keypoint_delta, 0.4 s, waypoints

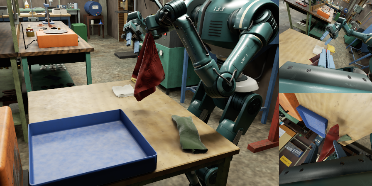R -29 247 1212, -3 58 -81, 59 67 45, 50. L 42 140 1047, -36 42 83, 88 -15 46, 2. Base. Camera 518, 1 37 93, 100 -2 0

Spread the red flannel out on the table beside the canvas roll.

R479544516525487491549465483 L500512500504500502496502498 B500500500
